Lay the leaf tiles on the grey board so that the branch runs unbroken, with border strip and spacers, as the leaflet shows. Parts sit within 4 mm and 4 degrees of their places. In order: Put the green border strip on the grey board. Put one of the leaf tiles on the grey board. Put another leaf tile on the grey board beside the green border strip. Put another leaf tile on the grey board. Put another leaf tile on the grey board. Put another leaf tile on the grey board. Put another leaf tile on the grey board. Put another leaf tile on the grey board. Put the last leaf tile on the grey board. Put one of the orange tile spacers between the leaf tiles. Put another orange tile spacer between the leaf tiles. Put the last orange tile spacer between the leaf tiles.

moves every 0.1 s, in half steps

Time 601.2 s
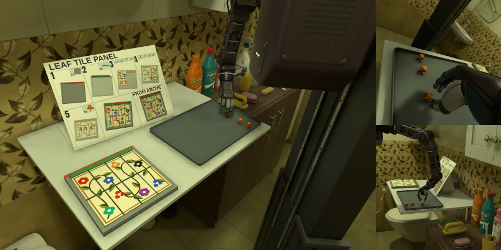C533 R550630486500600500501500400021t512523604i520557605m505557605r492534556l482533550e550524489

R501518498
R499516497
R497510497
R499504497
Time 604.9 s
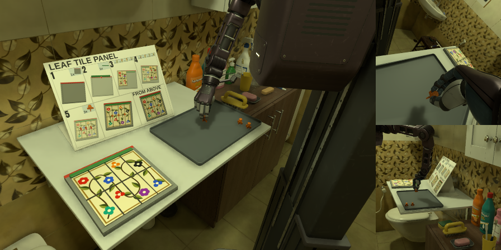C533 R522622455500600500456500410007t512529604i520548605m505549605r492535550l482534545e551517490

R421498412500538500500
R423498412500536500500
R422498410500536500500i499496498r500501499
R423498412500536500500
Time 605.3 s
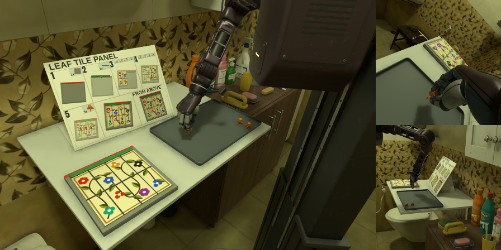C533 R506622437501600500433500426007t512529604i520548605m505549605r492535550l482534545e546527488

R421498412499538502500
R422498414499538502500
R421500412499538502500
R421500412499536502500
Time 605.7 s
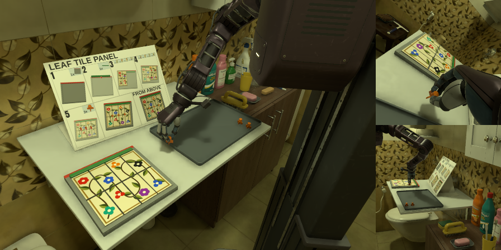C533 R490622419501600499416500446006t512529604i520547605m505549605r492535549l482534545e537543481

R421500412499536502500
R423498412499536502500
R425500413499538504500e444570419
R423500412499538504500
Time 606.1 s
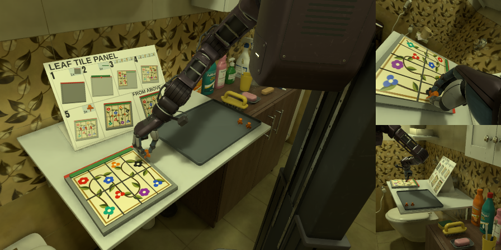C533 R473622400499600497404499471006t512529604i520547605m505549605r492535549l482534545e526559466

R423500412499536504500
R425502413499536502500
R428506416499536502500
R437516427501530503500
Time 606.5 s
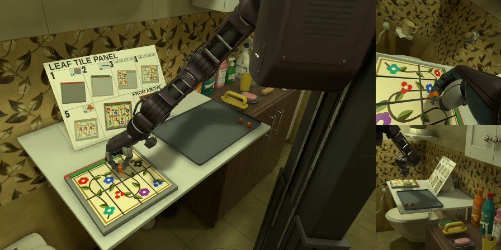C533 R457623383498600497400498498006t512529604i520547605m505549605r492535549l482534545e515570443

R448526439501524503500
R468528462501516503500
R485526481
R496516494
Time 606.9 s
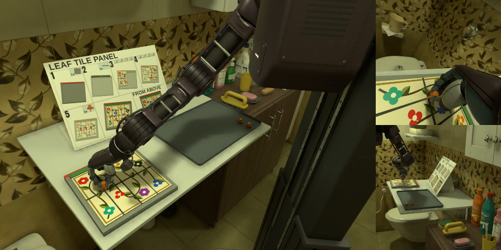C533 R450628374497600498401497510006t512529604i520547605m505549605r492535549l482534545e512573429

R500506500499500502500t502505499
hold
R501500498
hold
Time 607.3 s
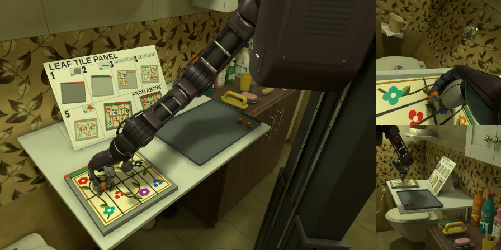C533 R449629374496600497401496510007t513529604i520547605m505548605r492535549l482534545e512573429

hold
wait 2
Rt501504499i499497499m500499500r500499501
hold
Rl500500501
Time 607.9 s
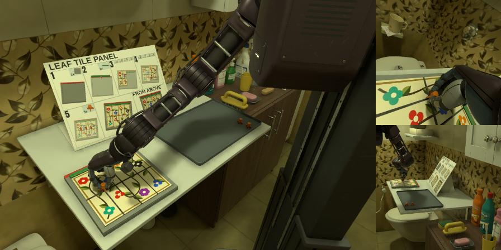C533 R449629374496600497401496510007t513528604i520548605m505549605r492535550l482534545e512573429

Rt500504499
R501502498502496501500
R501502498506490500500e490492505
R501502498508488501500
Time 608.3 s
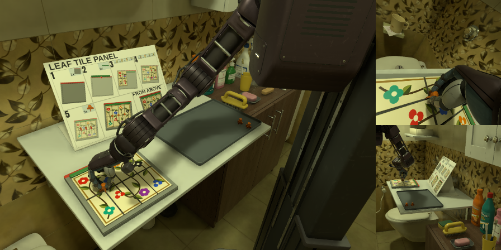C533 R449629374496600499400496507007t513528604i520548605m505549605r492535550l482534546e511573429

hold
hold
hold
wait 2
R503500497499502497500
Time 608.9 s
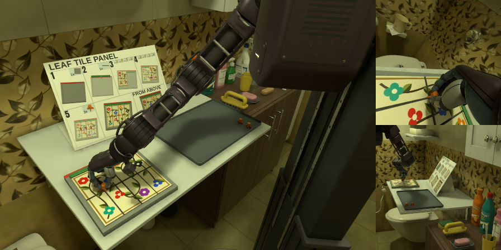C533 R449630374496600501400496504007t512528604i520548605m505549605r492535550l482534546e510572429

R503500497499504497500
R503502497t501505499
R501502496500502500500i500496499
R501504496
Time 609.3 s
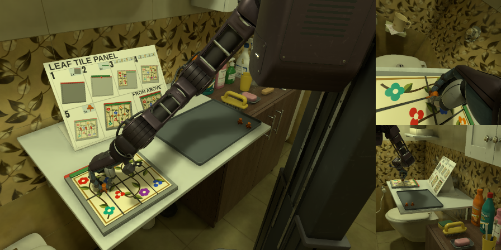C533 R450630374497600500400497506007t513529605i520548605m505549605r492535550l482534546e511573429

R501504498m500498499l501500499
R501506498
R501506498
R501506498r500501499
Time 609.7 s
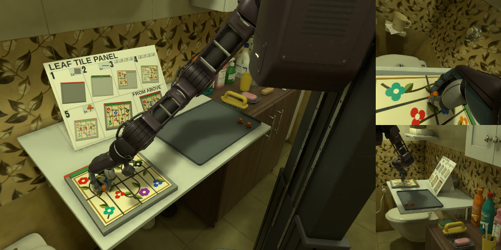C533 R450631374497600500400497506006t513529605i520547605m505548605r492534550l482534545e511573428

R501506498
hold
hold
hold
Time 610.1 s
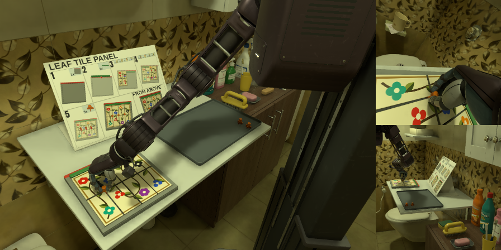C533 R450632374497600500400497506006t513529605i520547605m505548605r492535550l482534545e511573428

Rt500503499i499498499m500499499
Rt499500500i500499500m500499500
Rt500498500i500502500m500502500
Rt500496500i500504500m500505500
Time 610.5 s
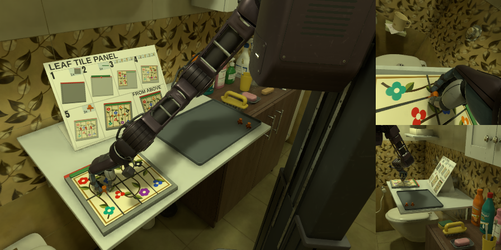C533 R450632374497600500400497506008t512527605i521548605m505549605r492535550l482534545e511573428

Rt501493500i500509500m500508500r500500501l500500501
Rt500495500
Rt500498500i500505500m500503500r500500502
Rl500500501
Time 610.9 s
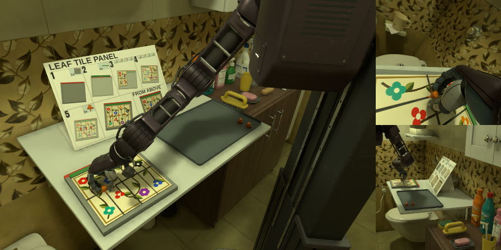C533 R450632374497600500400497506022t512522605i520556605m505556605r492535551l482534546e511573428

R501498498l500500501
R501494498r499500502l500500501
R501488498l500500501
R501482496l500500501
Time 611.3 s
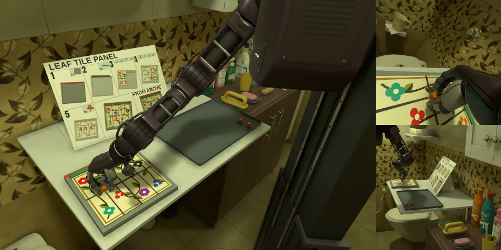C533 R450630374497600500400497506021t512522605i520556605m505556605r491535553l482534547e511573428

R503484499r500500502l500500501
R501492498l500500501
R501498498l500500501
Rr500499501
hold
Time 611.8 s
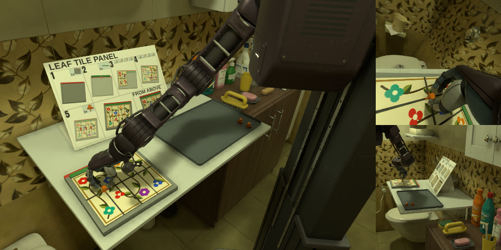C533 R450629374497600500400497506021t512522605i520556605m505556605r491535555l481534549e511573429

R504494501
R510486507
R528482524
R549482543
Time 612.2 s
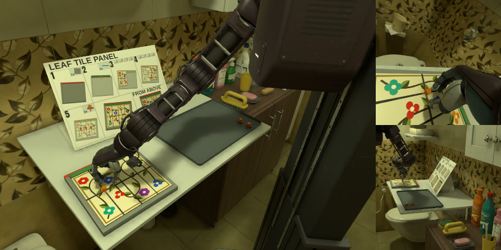C533 R452626376497600500400497506021t512522605i520556605m505556605r491534555l481534549e512573432

R572484563500498500500e543494581
R589492577501498498500
R597498585
R598500588499498497500
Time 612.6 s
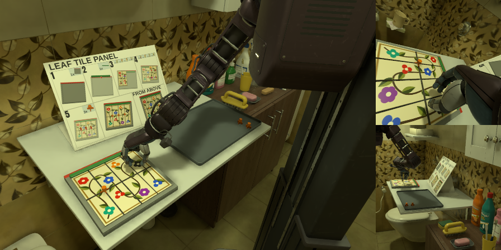C533 R472624394497600500400497505021t512522605i520556605m505556605r491534555l481534549e524571451

R600500589499496496500
R602500589e574446591
R602500589501498496500e571434586
R600502589e572426578
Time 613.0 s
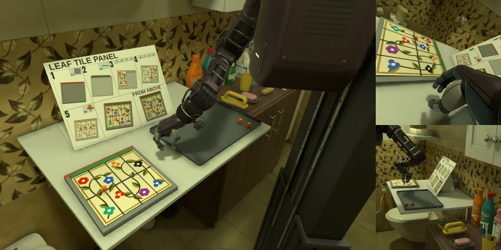C533 R493624413499600500400499503021t512522605i520556605m505556605r491534555l481534549e540560470

R602502589501498498500e570418569
R602502589e562410562
R599500590
R598500588
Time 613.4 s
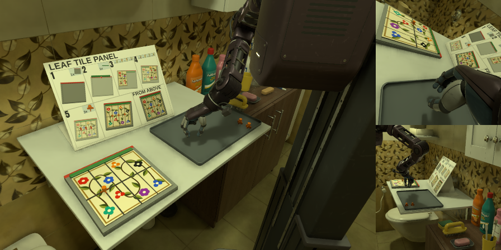C533 R515624433500600500400500502021t512522605i520556605m505556605r491534555l481534549e554542483

R600500589
R598500588500498500500
R597500590
R599502590
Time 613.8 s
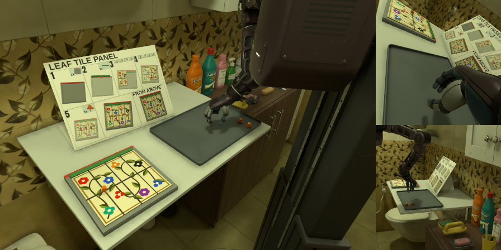C533 R536624452500600500400500501021t512522605i520556605m505556605r491534555l481534549e559525488

R598502588
R597502585
R590506579501498498500
R577512569
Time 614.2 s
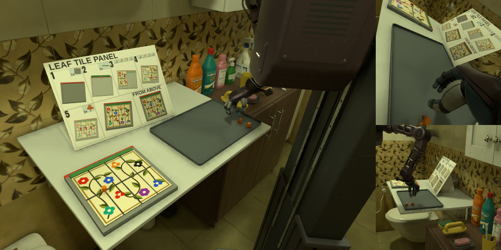C533 R556625470500600500400500500021t512522605i520556605m505556605r491534555l481534549e561520489

R559518552
R535520530
R515516513
hold
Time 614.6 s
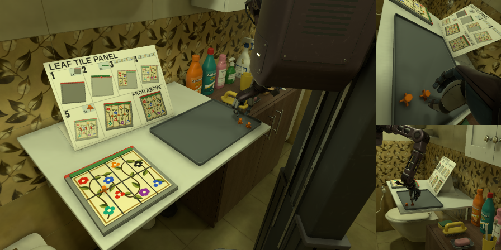C533 R563629476500600500400500500021t512522605i520556605m505556605r491534555l481534549e563524488

hold
hold
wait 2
R496498499
hold
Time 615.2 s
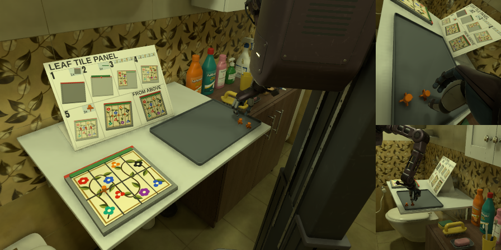C533 R563629476500600500400500500021t512522605i520556605m505556605r491534555l481534549e563524488

hold
R497500497
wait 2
R498500493
R498502487
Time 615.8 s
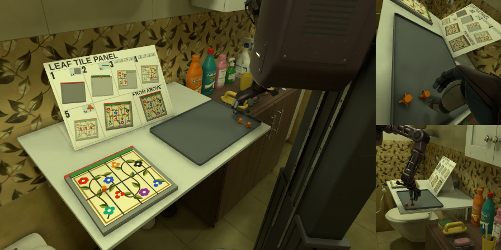C533 R562629476500600500400500500021t512522605i520556605m505556605r491534555l481534549e563524488

R499506485
R498510487
R496516492
R497520497
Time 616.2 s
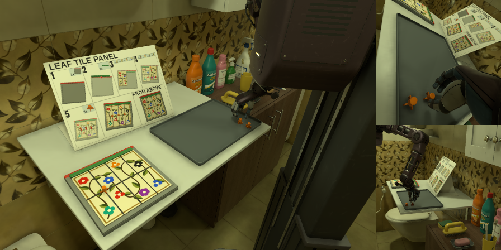C533 R562631474500600500400500500021t512522605i520556605m505556605r491534555l481534549e564526487

R499516497
R499510497
R499504497
hold
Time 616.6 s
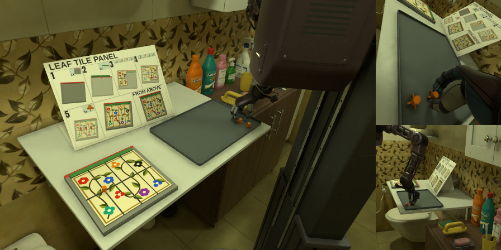C533 R562634474500600500400500500021t512522605i520556605m505556605r491534555l481534549e565528487

hold
Rt500506500i500496500m500496500l501499501
hold
Rt500506500i500495500m500496500
Rt500505500i499495500m500495500
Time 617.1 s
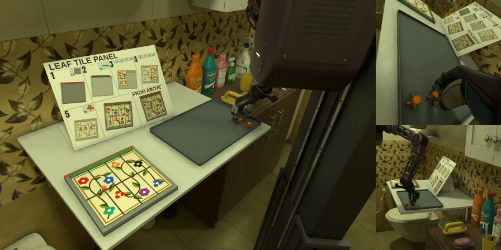C533 R562634474500600500400500500012t513528605i520552605m505552605r491534555l482533550e565528487

Rt500505500i499495500
Rt500506500i500495500m500495500
Rt500502499i500498500m500499500
Rt501507497i500498499m500498498
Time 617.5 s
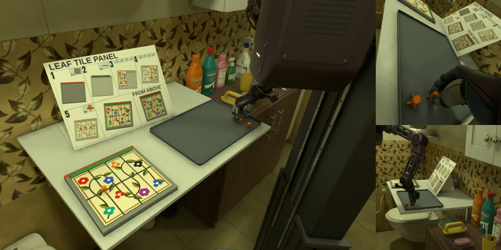C533 R562634474500600500400500500007t513529606i520548606m505550606r491534555l482533550e565528487

Rt501509497m500497498r500500497l500500498
Ri499497499m500496499
hold
R499494497t500507498i499496499m499495498r500500498l501500498
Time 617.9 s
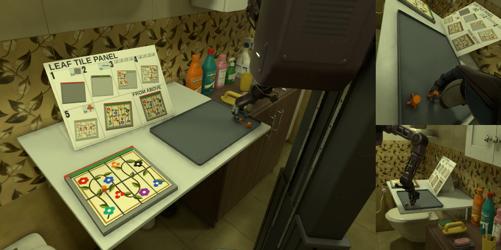C533 R562634474500600500400500500006t513531605i520549606m506550606r491534553l482533548e565528487

R498488499
R498484499
R499486497r500501498l500501499
R499492497
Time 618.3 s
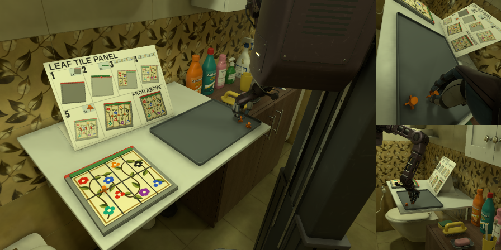C533 R562631474500600500400500500006t513531605i520548606m505550605r492534551l482533546e564526487

hold
hold
R494488494
R487474489
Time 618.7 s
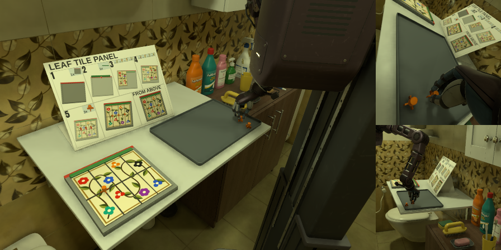C533 R562630474500600500400500500006t513531605i520548605m505550605r492535550l482534546e564525488

R469464473
R448462454
R421470431
R405482415499498502500
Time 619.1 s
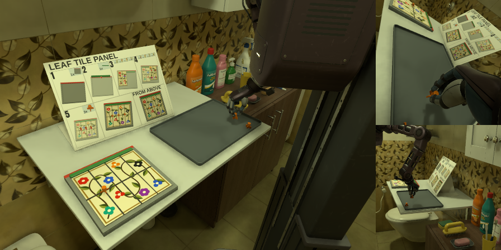C533 R552623465500600500400500500006t513531605i520548605m505549605r492535550l482534546e560519489

R398492406
R396496406500498500500
R394498405500498500500
R396498406
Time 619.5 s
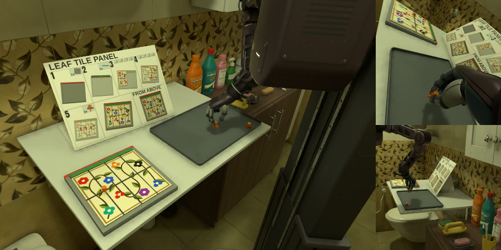C533 R531622446500600500400500499006t513531605i520548605m505549605r492535550l482534546e559526488

R394500405500498500500e473578479
R396500406e461586471
R395500408500498500500e458590461
R396500406499498502500e451592451
